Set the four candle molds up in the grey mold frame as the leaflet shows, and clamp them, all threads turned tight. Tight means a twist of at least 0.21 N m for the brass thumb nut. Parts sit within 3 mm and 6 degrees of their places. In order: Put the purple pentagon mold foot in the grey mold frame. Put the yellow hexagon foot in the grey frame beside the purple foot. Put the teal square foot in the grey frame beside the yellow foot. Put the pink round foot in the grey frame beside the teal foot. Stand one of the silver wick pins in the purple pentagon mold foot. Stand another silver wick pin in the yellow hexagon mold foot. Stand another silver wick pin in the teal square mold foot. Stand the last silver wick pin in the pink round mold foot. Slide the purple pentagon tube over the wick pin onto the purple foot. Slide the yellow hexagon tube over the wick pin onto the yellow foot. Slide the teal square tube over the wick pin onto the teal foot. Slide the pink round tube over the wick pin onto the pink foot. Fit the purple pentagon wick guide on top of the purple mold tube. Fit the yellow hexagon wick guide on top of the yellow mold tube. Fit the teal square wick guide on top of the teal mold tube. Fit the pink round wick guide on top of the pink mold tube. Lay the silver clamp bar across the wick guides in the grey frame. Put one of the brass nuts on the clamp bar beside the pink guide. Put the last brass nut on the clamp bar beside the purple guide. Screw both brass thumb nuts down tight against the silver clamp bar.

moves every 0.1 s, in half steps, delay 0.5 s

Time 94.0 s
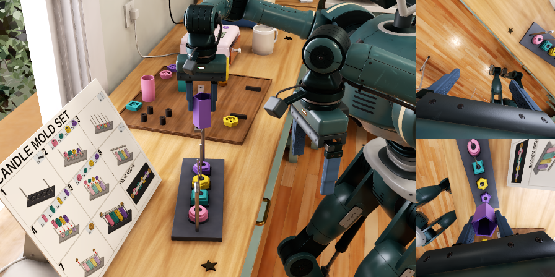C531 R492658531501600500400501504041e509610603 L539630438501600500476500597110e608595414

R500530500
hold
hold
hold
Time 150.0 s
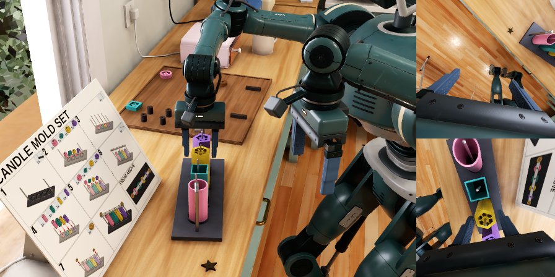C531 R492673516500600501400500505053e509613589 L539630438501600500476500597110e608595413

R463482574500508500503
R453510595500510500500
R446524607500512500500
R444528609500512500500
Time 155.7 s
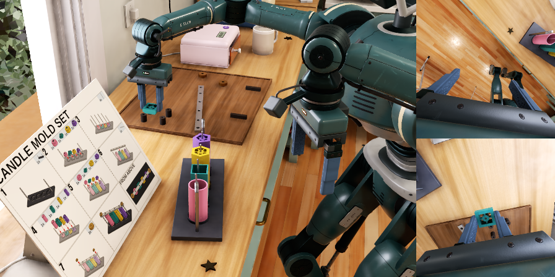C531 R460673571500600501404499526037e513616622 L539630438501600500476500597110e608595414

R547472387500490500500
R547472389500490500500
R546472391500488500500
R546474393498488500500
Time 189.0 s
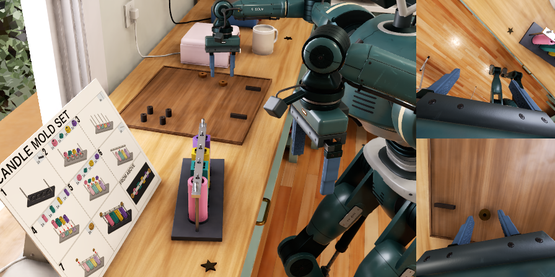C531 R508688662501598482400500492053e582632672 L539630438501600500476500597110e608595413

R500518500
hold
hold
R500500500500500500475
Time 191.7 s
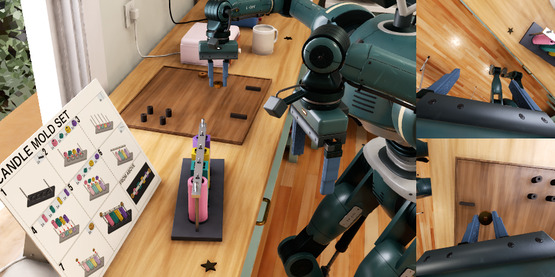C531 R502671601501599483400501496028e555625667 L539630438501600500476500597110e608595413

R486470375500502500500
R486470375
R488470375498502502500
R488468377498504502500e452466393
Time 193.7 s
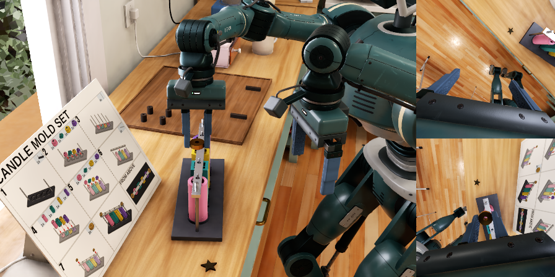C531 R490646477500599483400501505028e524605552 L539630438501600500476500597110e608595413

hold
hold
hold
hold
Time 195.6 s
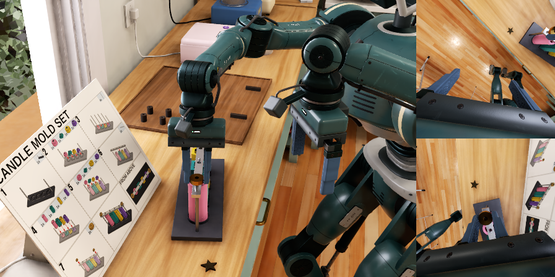C531 R490662475499598483400500505028e521612554 L539630438501600500476500597110e608595413

R500502502
hold
R500500500
hold
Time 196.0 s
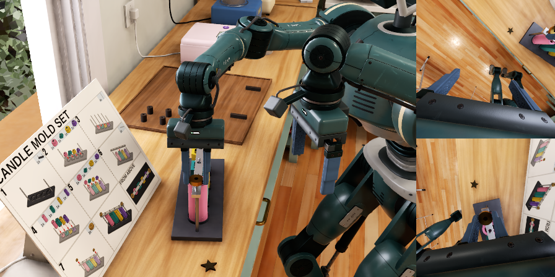C531 R490663475499599483400500505028e521613553 L539630438501600500476500597110e608595413

R500506500
R500510500
R500512500
R500510500
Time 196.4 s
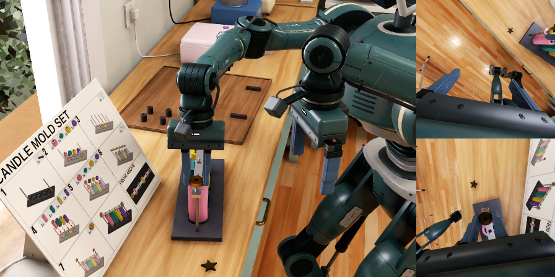C531 R490664475499598483400500505028e521613553 L539630438501600500476500597110e608595413

R500506500
hold
hold
R500506500500500500513
hold
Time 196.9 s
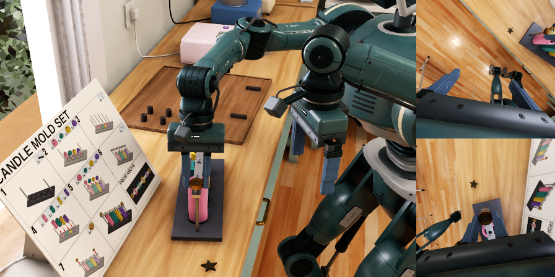C531 R490666475499598483400500505028e521614553 L539630438501600500476500597110e608595413

hold
hold
R500498500
hold
hold
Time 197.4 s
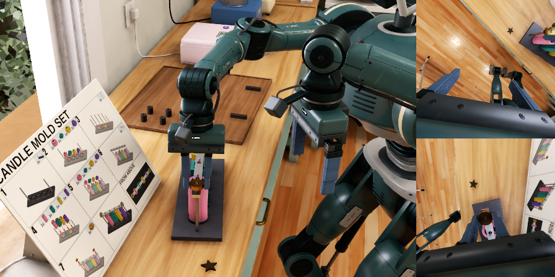C531 R490666475499599483400500505040e520614553 L539630438501600500476500597110e608595413

hold
R500472500
R501446504
R502432523
R499436547
R499462577502498500500
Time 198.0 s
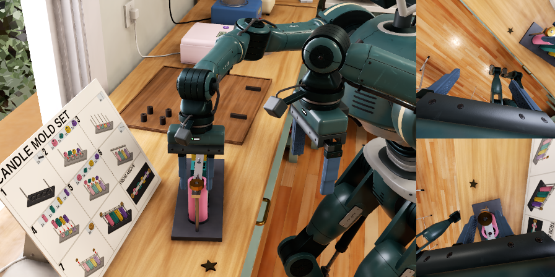C531 R490666475499598483400500505041e520614553 L539630438501600500476500597110e608595413

R500492602504496499500e464470611
R501510618504498499500e465482624
R501516627504498499503
R500518631
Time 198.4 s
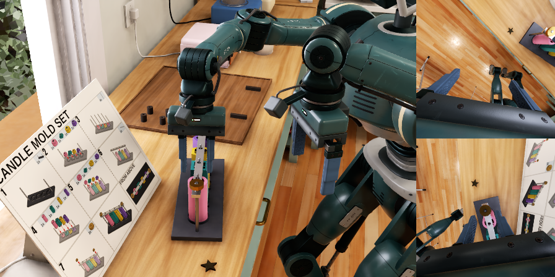C531 R490653480499598483400500505041e519607559 L539630438501600500476500597110e608595413

R501518629504498499500
R501520629504498499500
R501520629504498499500
R500520631504498499500e524510613
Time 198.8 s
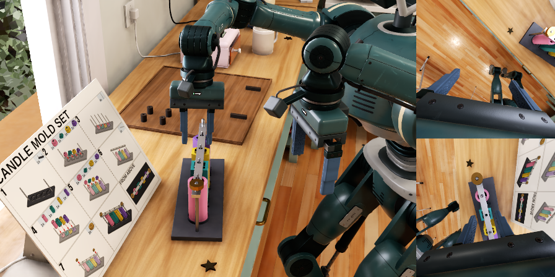C531 R490653504499599485400499503044e511603585 L539630438501600500476500597110e608595413

R499520628504496499503
R501520629504498499500
R500520631504498499500
R500518631504498499500
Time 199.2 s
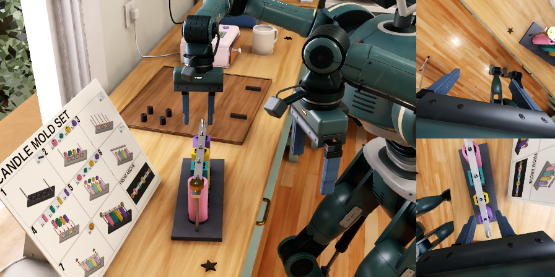C531 R490657532499599487400499501044e512605611 L539630438501600500476500597110e608595413

R501518629506498499500e560522587
R501518627506498499500e562524578
R499518626504498499500e567526573
R499518628504498499500
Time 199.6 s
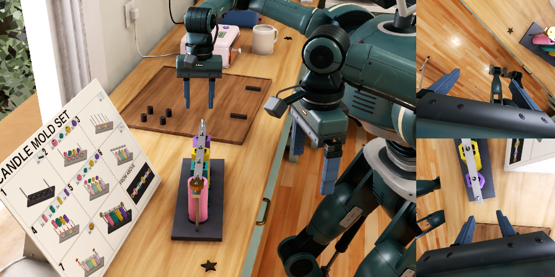C531 R490661560499599489400499500047e520609635 L539630438501600500476500597110e608595413

R501518629504498499503
R501518627504498501500
R501518627504498501500
R501516629504498499500
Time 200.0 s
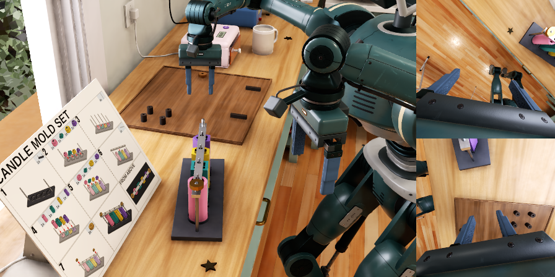C531 R490665588500600492400500498047e534615653 L539630438500600500476500597110e608595413

R501516627504498499500
R499518626504498501500
R499518626504498501500
R501516627504498501500
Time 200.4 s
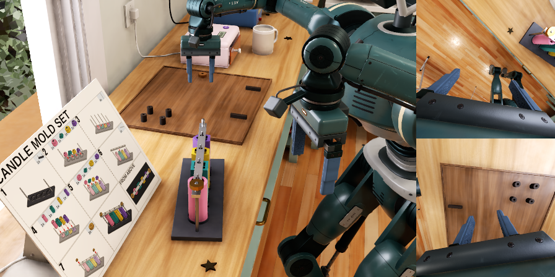C531 R490669615500600494400499496050e550622664 L539630438501600500476500597110e608595413

R500516624504498501503
R501518616506498499500
R500520604506496499500
R499532586504498501500
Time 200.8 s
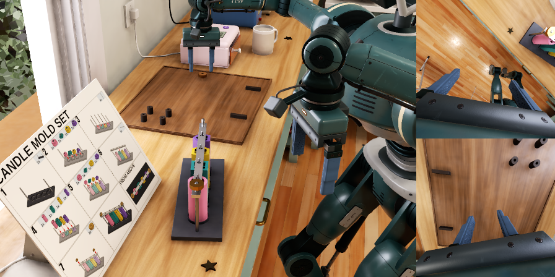C531 R491673643500600496400500495050e561626669 L539630438501600500476500597110e608595413

R499546567
R498552542
R496546518
R497528504
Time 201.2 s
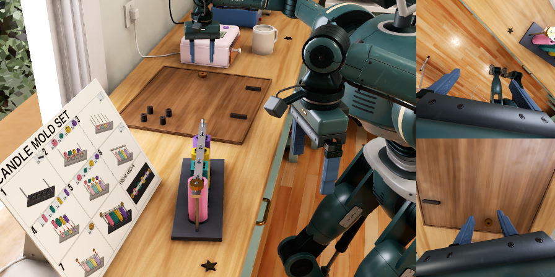C531 R491677669501600499400501492053e565628670 L539630438501600500476500597110e608595413

hold
hold
hold
hold
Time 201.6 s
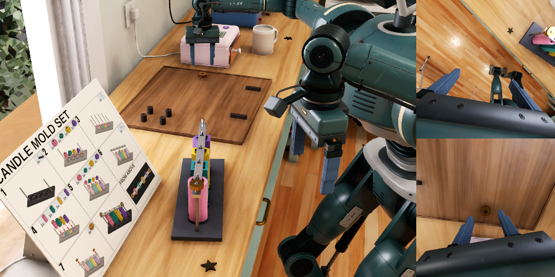C531 R491687679500600500400500492053e565628670 L539630438501600500476500597110e608595413

R502516500500500500494
R504534501500498500489
R502540500
R500532500
R500518498
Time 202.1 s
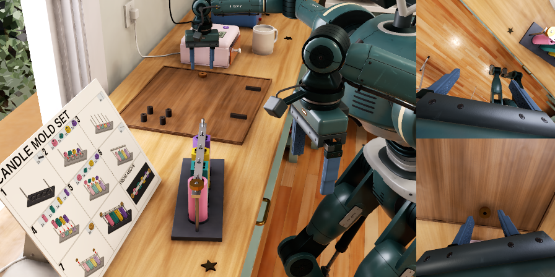C531 R491688679500600500400500493053e565628670 L539630438501600500476500597110e608595413

hold
R500500500
R500500502500500502475
hold
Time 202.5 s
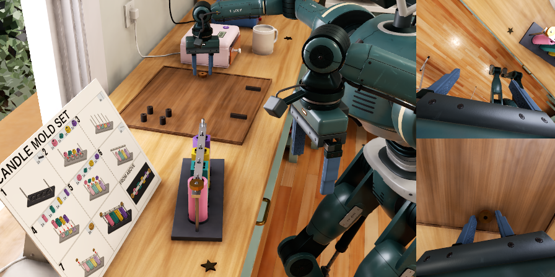C531 R491696679500600500400500492042e565628670 L539630438501600500476500597110e608595413

R500500500500500500500
hold
hold
hold
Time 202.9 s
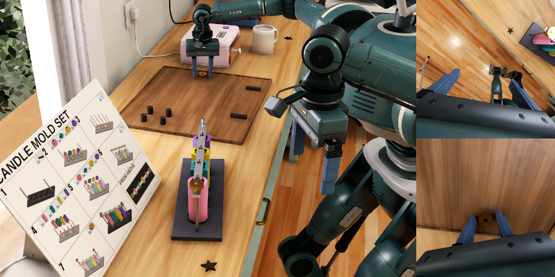C531 R491696679500600500400500492038e565628670 L539630438501600500476500597110e608595413

R501482484 L485502511
R502464462 L469504522500494500494
R500458429500502500500 L462508527500470500500
R500462398500504498500 L464514527500444500491
R501464382500504498500 L464518527500426500500e472474519
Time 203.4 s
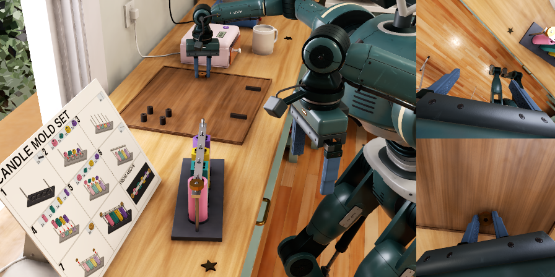C531 R491696679500600500400500492029e565628670 L539630438501600500476500597110e608595413

R502466378498504500500 L462520527500418500492e467478520
R500466378 L454524536500412502500e455486520
R500466376498502500500 L444532544502410502492e441494521
R500466376500504498500 L438534547502410500500
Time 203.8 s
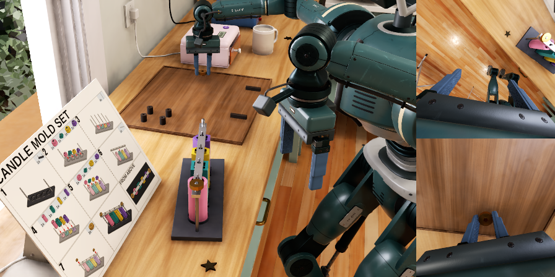C531 R491689667499600500400499493029e566628670 L533632443501600500461501592100e601591416

R500466376 L436534546502410500492
R502466376498504500500 L438532547500410500500
R502466376e434478464 L438534547500410500492
R500468378498502500500 L438534545500410502500e435510538
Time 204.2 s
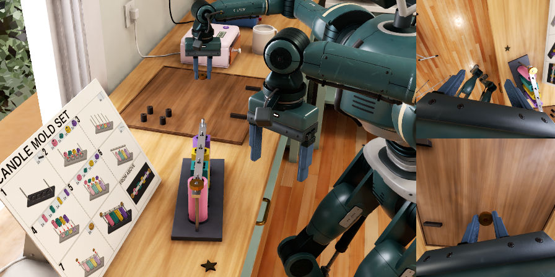C531 R491681641499600500400499495029e560627669 L524637450501600499414501552084e591587421

R500466378500504500500 L440532543500410502492
R502466378500504500500 L455524534502412500500
R502466378 L466518526500416500496e467508524
R502466378498504500500 L467520524500430502500e467514522
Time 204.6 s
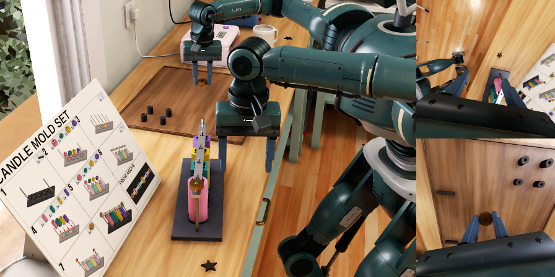C531 R492674614500600500400500498029e546623662 L510644460501600500401501487068e577584430

R500466376 L462528527500448502500
R500468378e442466405 L464534526500470500500
R501468382498502500500 L473534521
R501474394500504500500 L486522509
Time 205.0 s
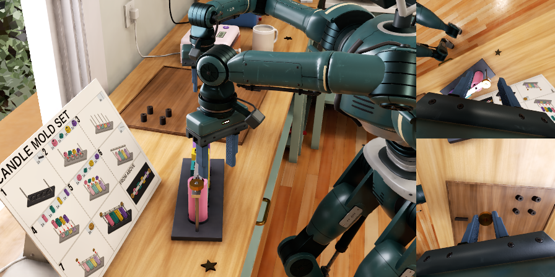C531 R492667587500600500400500500029e529618649 L499650469501600500430501429052e566586437

R500482408500504502500
R501498435 L500498500
R502512460
R499512484
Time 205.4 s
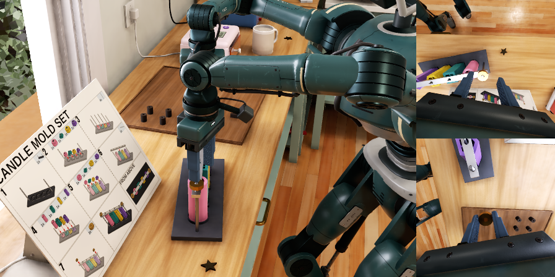C531 R492660561500600500400500502029e517611628 L491657474501600500457500410052e558590443

R499504496
hold
hold
hold
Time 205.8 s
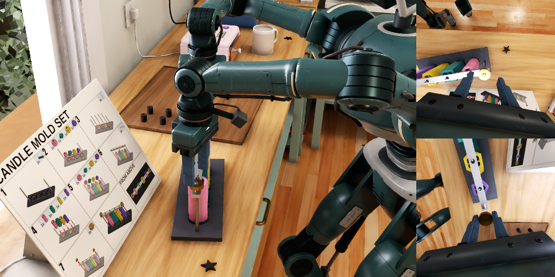C531 R493657543500600500400500505029e512609615 L490659475500600500457500410052e558590444

R502506502498500498500
R501510504
R501514504
R500516502
R498514502
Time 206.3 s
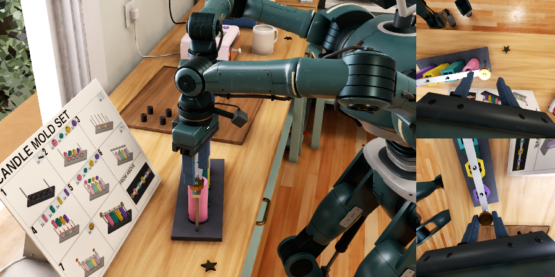C531 R493658542500600500400500504029e512609614 L490658475500600500456500410052e558590443

R497510504
R502506498
R507504495
R507506497
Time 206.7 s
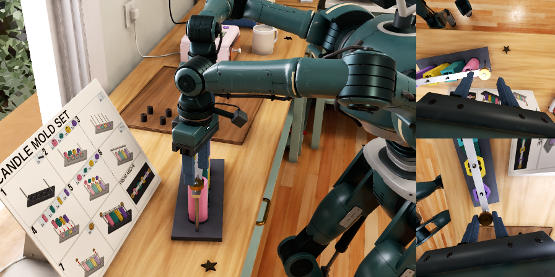C531 R493661542501600499400501505029e512611615 L490658475500600500456500410052e558590443

R501504504
R498502502
R495502497
R496504497
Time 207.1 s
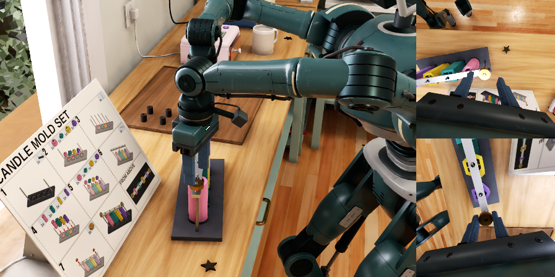C531 R493663542500600499400500505029e511612615 L490658475500600500457500410052e558590443

R500506500
hold
R502502502
hold
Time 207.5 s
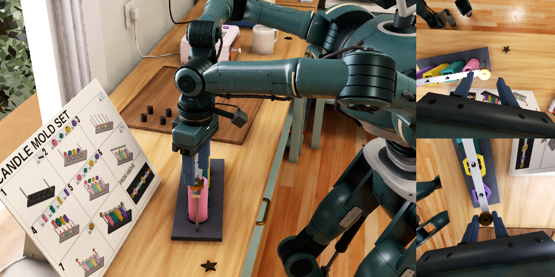C531 R493663542501600499400501504029e511612615 L490658475500600500456500410052e558590443

R500500500
hold
R500504500
R500510500
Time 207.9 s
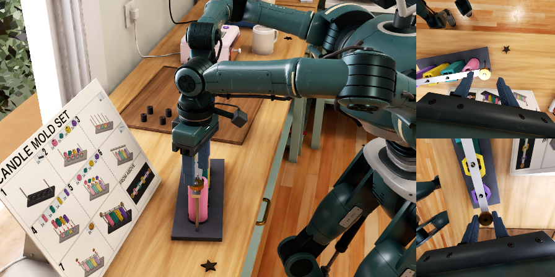C531 R493664542501600499400501504029e511612616 L490658475500600500456500410052e558590443

R500512500
R500510500
R500506500
hold
hold
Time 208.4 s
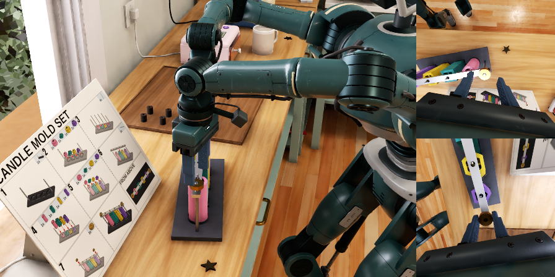C531 R493666542501600499400501504029e511613616 L490658475500600500456500410052e558590443

R500508502500500500510 L500502502500472500500
R500510502500492500509 L500504502500442500496
R500510502500456500500e500502500 L498506502500418500500e498502500
R498502500500416500500 L498510502500402500500
R500498498500398502500 L500510502500396500500e496508497
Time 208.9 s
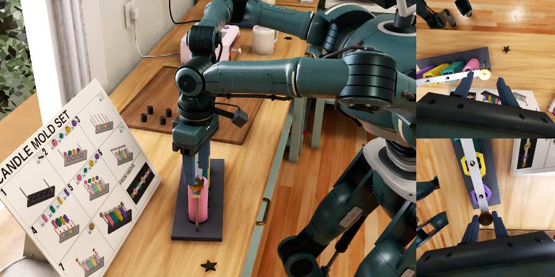C531 R493666542501600499400501504029e511613616 L490658475500600500456500410052e558590443

R500500500500396502500 L500510502500394500495e496506497
R500500500500396500500 L500510500500392500500e496508497
R500500500500396500500 L500510502500392500500
R500500500500396500500 L500512502500392500500e498506500
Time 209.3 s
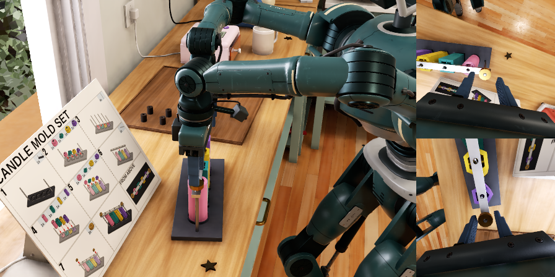C531 R493667543501600499404501472038e511614616 L490660475500600500512500401048e558590444

R500498500498396502500 L500512502500392500496e496504499
R500500500500396502500 L500518500502392498500e497510495
R500500500500396502500 L500520500502392500500e496508499
R500500500500396500500 L500516498500394500500e499498504
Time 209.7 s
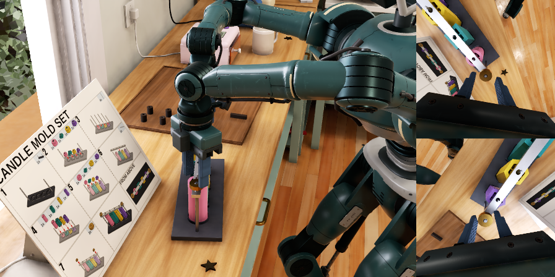C531 R493667542501600499443500418038e511616616 L490662476500600500573500432043e557591444

R500500500500396500500 L500508500500398500500e499484514
R500500500500396502500 L500504502500418500500e499486514
R500502500500404502500 L500502500500442500500
R500500500500440500500 L500500500500468498500
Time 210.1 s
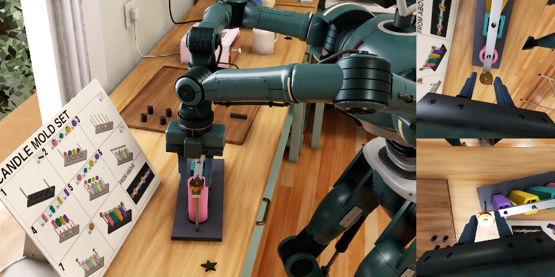C531 R493667543500600499517499401038e511618616 L490665476500600500600500506039e556593443

R500500500500478500500
R500500500 L500500500500500500500
hold
R500500500500502500482 L500500498500500500481
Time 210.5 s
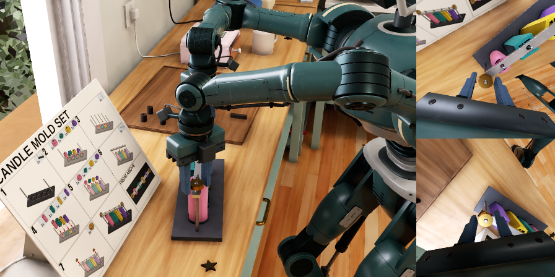C531 R493667542500600499581499442038e510619616 L490667476500600500574501567039e556590446

L500500500
R500500500500500500500
hold
hold
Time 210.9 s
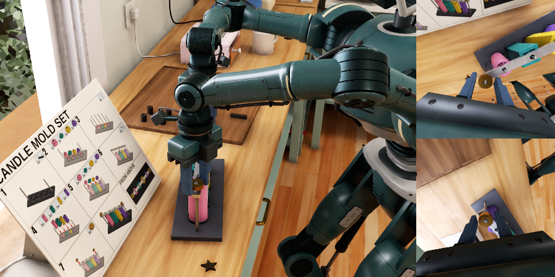C531 R493667542501600499590499457038e510619616 L490667476500600500568500574039e556590446

L500502500
R500502500500508500500 L500502500500508500500
R500502500500546500500 L498502500500546500500
R500502500500586498500e500490498 L498502500500588500500
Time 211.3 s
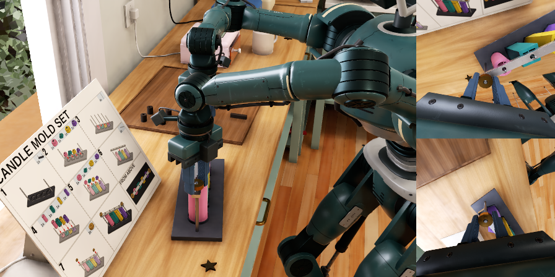C531 R493667542501600499590499457029e510619616 L490667476500600500568500574029e556590446

R500502500500606498500 L498502500500606502500
R500502500500610498500 L498502500500610502500
R500502500500608498500 L498502500500610500500
R500502500500610498500 L498502498500610502500
R500502500500610498500 L496502497500610502500
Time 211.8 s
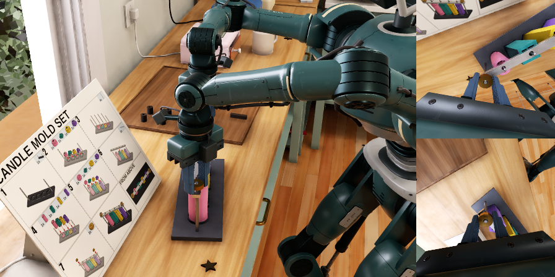C531 R493667542500600499578499437029e510618616 L490667476500600500583500556029e556592445

R500502500500610498500e502488500 L496502497500610500500
R500502500500610498500 L496502499500610502500e499512494
R500502500500610498500 L496502499500610502500
R500502500500610498500 L496502499500610502500
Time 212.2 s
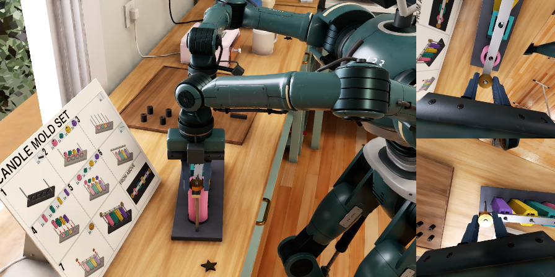C531 R493667542500600499497499400029e511617616 L490667476500600500595500468029e556596441

R500502500500610498500 L496502499500610502500
R500502500500610498500 L494502499500610500500
R500502500501610496500e502488500 L494502499500610500500
R500502500499610496500 L494502499500610502500
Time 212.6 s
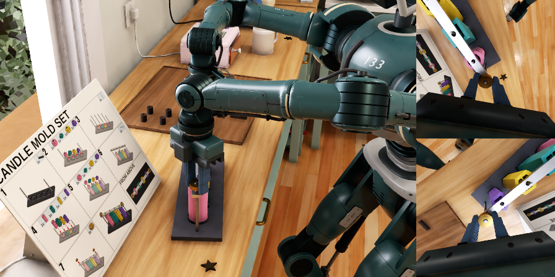C531 R493667542500600499432499427029e511615616 L490667476500600500550500413029e556600440

R500502500500610498500 L496502499502610502500
R500500500500610498500 L496500501502610502500e501508496
R500500500500610498500 L496500501500610502500
R498500500500610498500 L496500501500610502500
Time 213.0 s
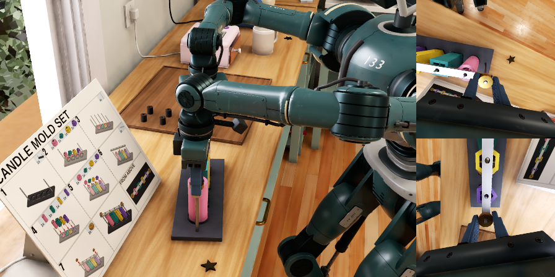C531 R493668542500600499400500510029e511613616 L490667476501600500461500408029e555603438

R498500500498610498500e502486498 L496500501500610502500
R498500500498610498500 L496500501500610502500
R498500500500610498500 L496500501500610500500
R498500500500610500500 L498500500500610500500
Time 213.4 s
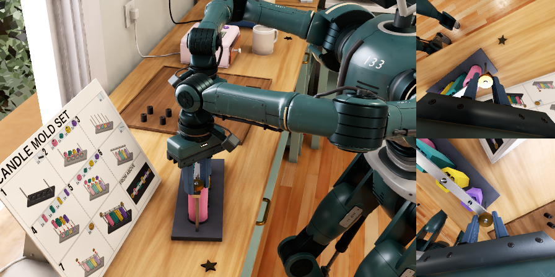C531 R493668542500600499432501573029e511612616 L490667476500600500410500457029e555606437

R498500500500610500500 L498500500500610502500e501506496
R498500500500608498500 L498500500500610500500
R498500500500610498500 L498500500500610500500
R498500500500610498500e505480497 L498500500500610500500
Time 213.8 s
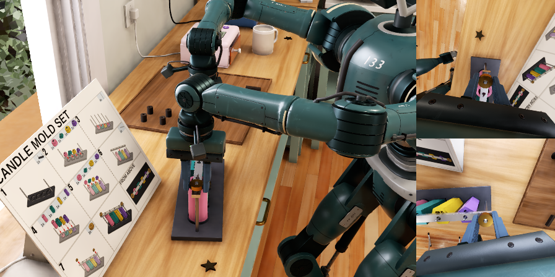C531 R493668542501600499507501600029e512609615 L490667476500600500407500537029e554609436

R500500500502602498500 L498500500500602500500
R500500500502564498500 L498500498500564500500
R500500500500524498500
L498500498
